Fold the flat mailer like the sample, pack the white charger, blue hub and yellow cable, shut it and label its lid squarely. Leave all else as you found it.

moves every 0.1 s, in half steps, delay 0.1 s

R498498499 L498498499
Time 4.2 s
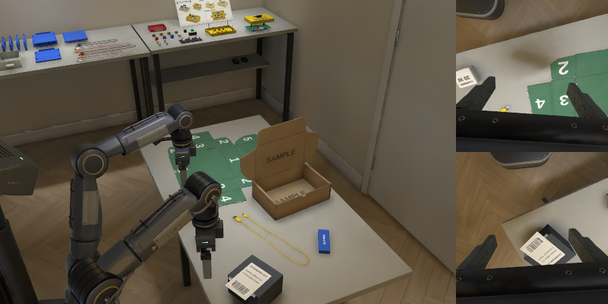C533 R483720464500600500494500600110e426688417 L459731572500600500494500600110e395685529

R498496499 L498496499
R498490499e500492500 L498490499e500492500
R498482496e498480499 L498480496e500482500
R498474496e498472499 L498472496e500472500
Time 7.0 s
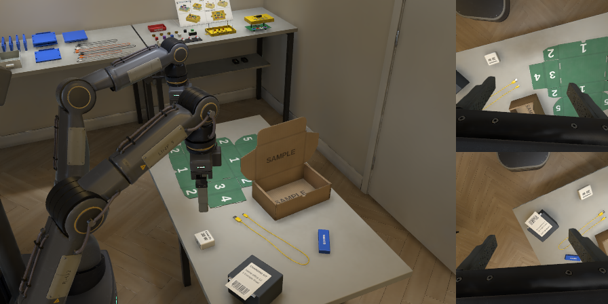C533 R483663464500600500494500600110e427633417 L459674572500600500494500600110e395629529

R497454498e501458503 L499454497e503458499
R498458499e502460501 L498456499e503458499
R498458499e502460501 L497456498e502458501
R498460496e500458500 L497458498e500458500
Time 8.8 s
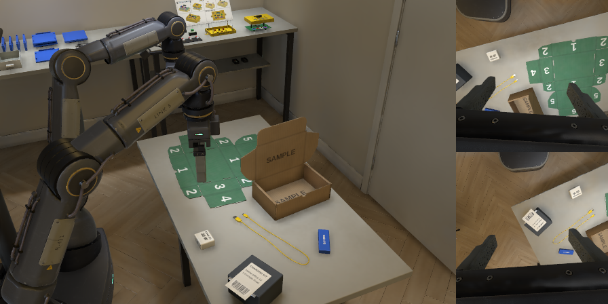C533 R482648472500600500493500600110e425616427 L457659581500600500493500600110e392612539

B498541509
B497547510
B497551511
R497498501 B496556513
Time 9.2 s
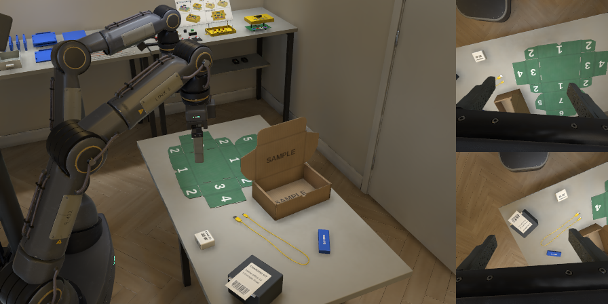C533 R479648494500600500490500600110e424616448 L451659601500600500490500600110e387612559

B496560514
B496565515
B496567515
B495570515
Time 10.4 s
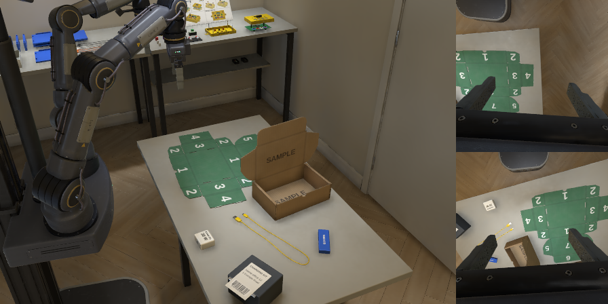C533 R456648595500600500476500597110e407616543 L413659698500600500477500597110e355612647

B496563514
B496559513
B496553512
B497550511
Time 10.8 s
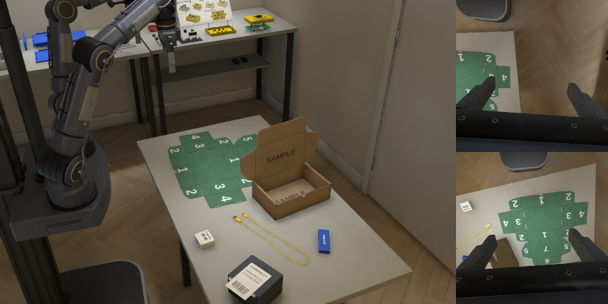C533 R446648625500600500472500596110e400616569 L399659726500600500473500596110e344612672

B498544510
B498538509
B498533508
B498526506
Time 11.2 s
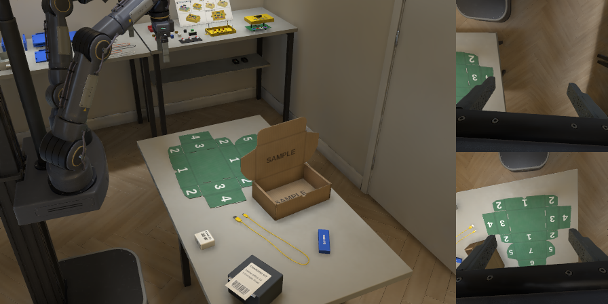C533 R438648645500600500470500595110e394616587 L388659744500600500470500595110e336612688

B499518504
B500512502
hold
hold
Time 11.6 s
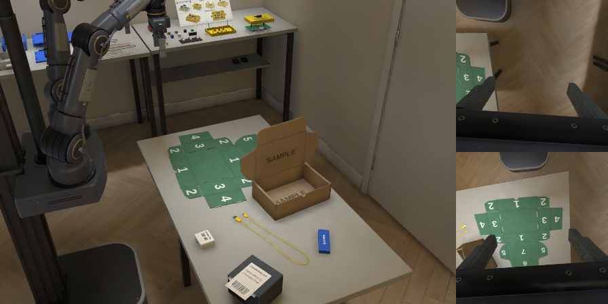C533 R435648653500600500469500595110e393616592 L384659751500600500469500595110e333612693

hold
hold
hold
hold
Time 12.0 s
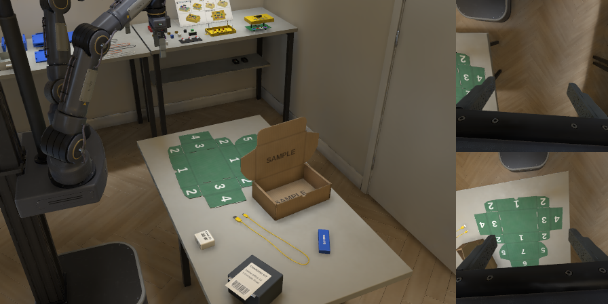C533 R436648652500600500469500595110e393616592 L384659751500600500469500595110e333612693

hold
hold
R502516487 L508514481
R510536475 L521532466
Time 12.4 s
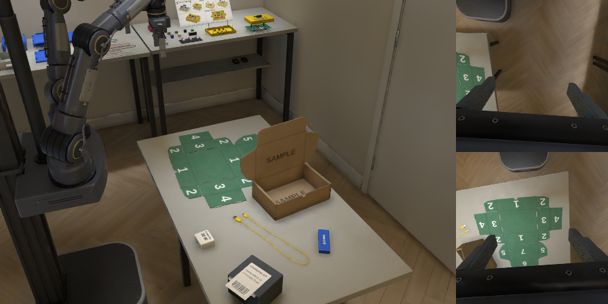C533 R436649652500600500469500595110e392615591 L385660750500600500469500595110e333612693

R518560459 L535554444
R523578448502500501465 L545568429498500499465
R525588442 L551576421
R526590440503500499500 L552580419
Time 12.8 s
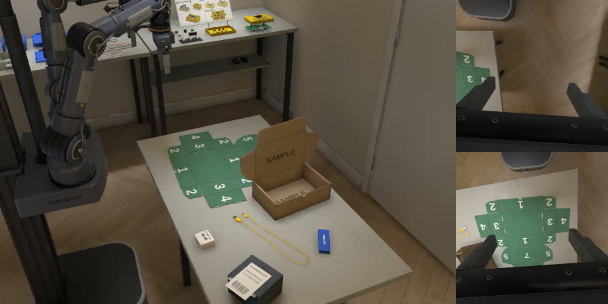C533 R440665642499600500469500595110e392612581 L394674737500600499469501595110e331611691

R527590441 L552580422498500499500
R527590441 L551578424
R527594439502500501500 L554582420
R527594439 L553580418498500499500
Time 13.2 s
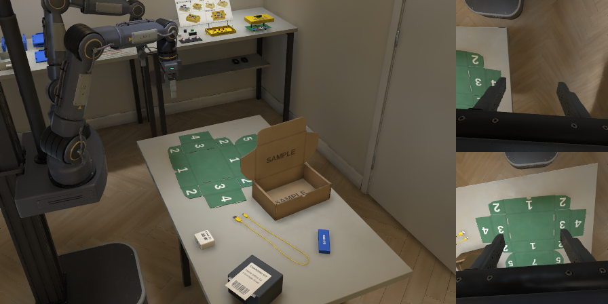C533 R446685630499600502468498595075e394611573 L406692720500600498469501595075e336612692

R525592442503502499500 L551578421497500498500
R526592443503502499500 L551580421
R527592441 L552580422
R528594440502500501500 L554582420498502499500
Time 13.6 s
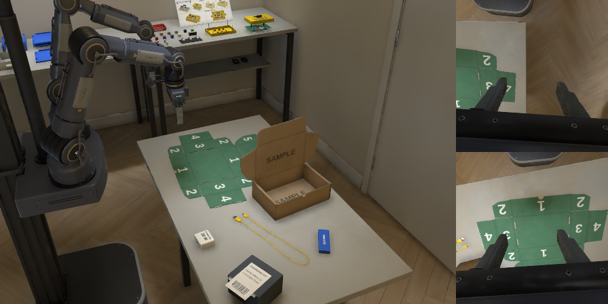C533 R452705618499600503469497595075e398613570 L417709704501600497469503595075e347614694

R526594440 L554582420
R526590443503500499500 L552578422497500498500
R525592442 L551580421
R527592441 L551580421
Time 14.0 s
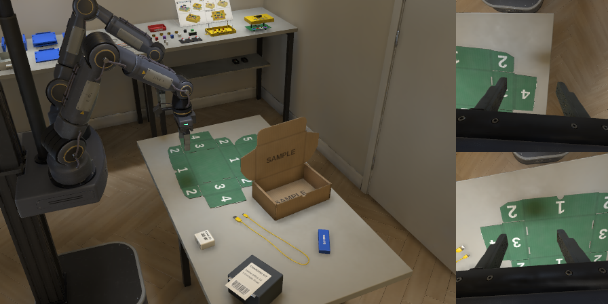C533 R458726605499600505469495595075e408617570 L428727686501600495469505595075e366620694

R525590445502500501500 L550578425
R523588448 L548578429
R515568464 L533564450499500497500
R507546483 L517548471
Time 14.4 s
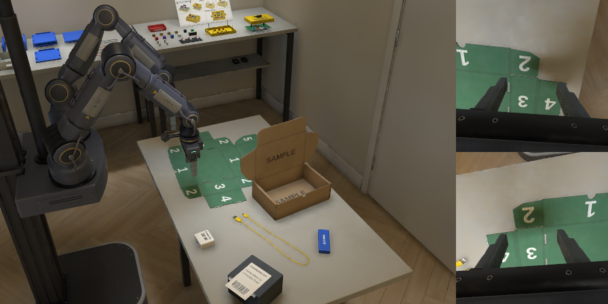C533 R463744595498600506469494595075e419625569 L438744672501600495469505595075e383629689

R500524493 L505528489
hold
hold
R497498501
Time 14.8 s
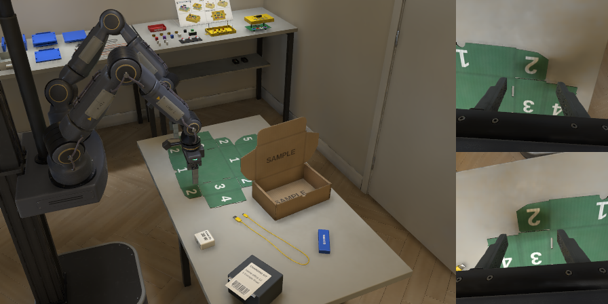C533 R463747594498600505469494595075e421627570 L439747671502600495469505595075e386631688

L498498499
hold
hold
R497498501 L498496499
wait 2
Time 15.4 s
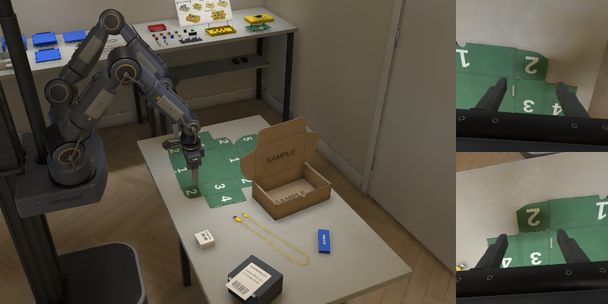C533 R463747594498600505469494595075e420627570 L439747671502600495469505595075e386631688

hold
R498532499 L497534501
R497568498 L496570502
R498586499 L496588502
R497578501 L497580501
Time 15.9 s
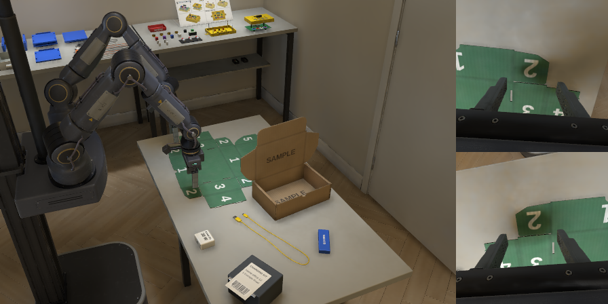C533 R463757594498600505469494595075e427634572 L438757671502600495469505595075e392637688

R496558499 L497558501
R497534501 L497534501
R499514502 L497514501
L498504499
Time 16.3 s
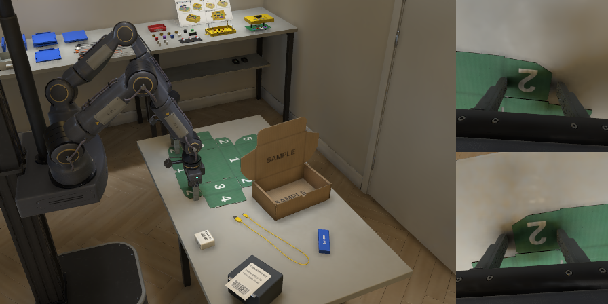C533 R463767594498600505470494595075e431639575 L438767671502600495469505595075e397643687

hold
hold
R493500510 L502502489
R492498519 L503498481
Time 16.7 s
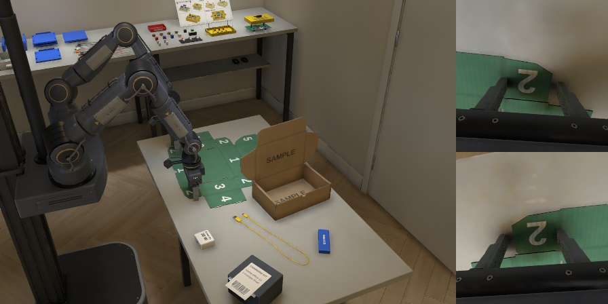C533 R463767594498600504470495595075e431639576 L438768671502600496469504595075e397643686

R492498519 L505498479
R492498512503500499500 L499498490
R483498510 L487498501
R472498517 L474498507
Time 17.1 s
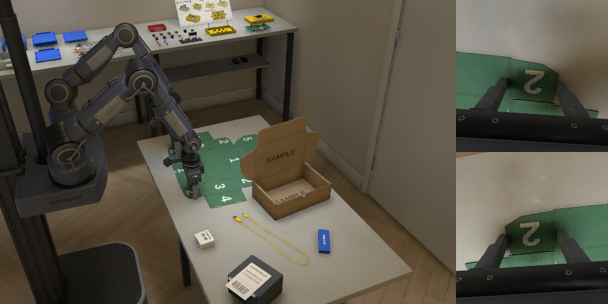C533 R462767597499600505470495595076e430639577 L439767669502600496469505595076e398642685

R467498521 L469498510
R468498519 L469498510
R478498514 L481498504
R487498508
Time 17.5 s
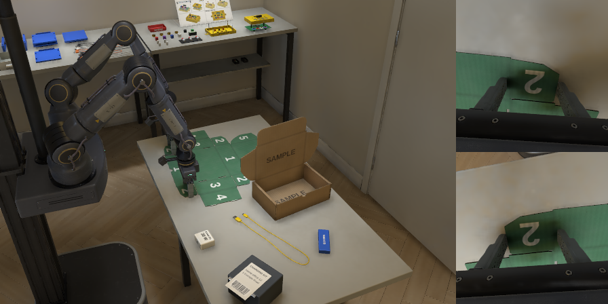C533 R456767600499600505470495595076e428638580 L433767672502600496469505595076e395640687

hold
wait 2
R497500505 L500500493
R496500507 L499500490
L501498488
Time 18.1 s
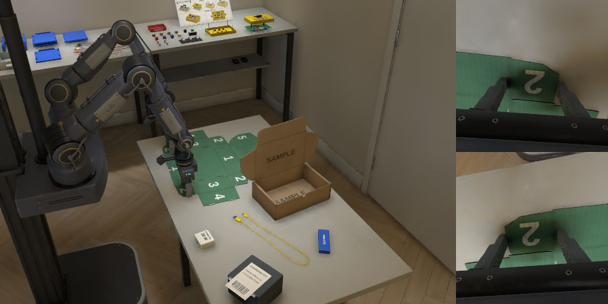C533 R456767600499600505470495595076e428637580 L433768672502600496469504595076e396640686

R496496507 L501496488
R496492507 L502492489
R494488508 L502488489
R494486508 L502484489
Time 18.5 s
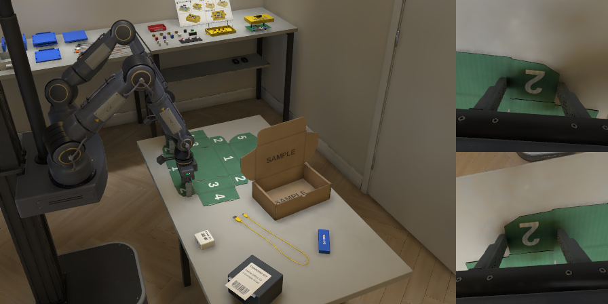C533 R456766600499600504470495595077e428637580 L433767671501600496469504595077e395640686

R496482509 L501482488
R495478511 L502478487
R494474513 L503474485
R493472514 L505470482e485490512
